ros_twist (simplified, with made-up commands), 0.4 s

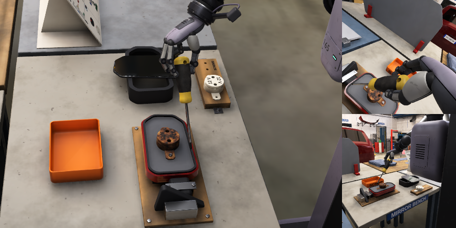R 431 -59 241, -3 40 -92, 99 11 1, 26, tips 11 17 104, 21 55 105, 5 56 104, -8 36 46. Base. Camera 665 870 969, -17 -73 -67, -98 18 6

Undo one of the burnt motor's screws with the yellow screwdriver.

twist: {linear: {x: 0.036, y: -0.013, z: 0.052}, angular: {x: -1.23, y: -0.12, z: 0.02}}
gripper: {position: 0.011}
thumb: {thumb_x: 0.003, thumb_y: 0.000, thumb_z: 0.000}
index: {index_x: 0.000, index_y: 0.000, index_z: 0.000}
middle: {middle_x: 0.000, middle_y: 0.000, middle_z: 0.000}
ring: {ring_x: 0.000, ring_y: 0.000, ring_z: 0.000}
cmd_vel: {linear: {x: 0.000, y: 0.000}, angular: {z: 0.000}}
